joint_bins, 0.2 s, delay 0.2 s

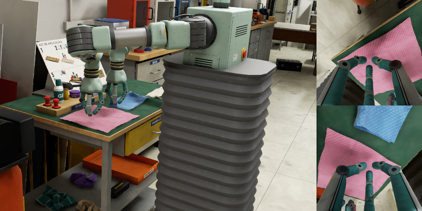R joints 76 4 -94 88 -136 102 55, 452 65 862, 0 -1 -100, -100 3 0, 16, tips 0 -15 146, 14 8 147, -14 8 147. L joints 85 47 -107 110 -126 85 39, 450 247 861, 1 0 -100, 100 -4 1, 15, tips 0 16 147, 14 -8 147, -13 -8 147. Torso joints 403. Base. Camera -470 1428 1382, 44 -85 -31, -88 -48 6

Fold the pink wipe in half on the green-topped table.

128 126 128 126 128 129 128 27 128 128 128 128 128 128 128 128 128 128 130 128 128 129 127 126 26 128 128 128 128 128 128 128 128 128 128 128 127 128
